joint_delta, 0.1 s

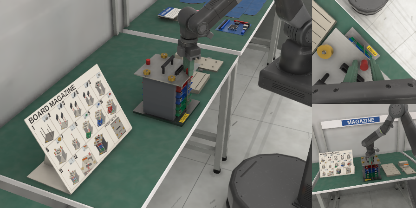R joints -66 41 83 1 57 1, 323 442 1010, -1 -1 -100, -90 43 1, 28. Torso joints 537. Base. Camera -606 1737 1906, 54 -63 -55, -76 -65 0

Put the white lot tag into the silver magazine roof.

R500487494500519500500 B500500500
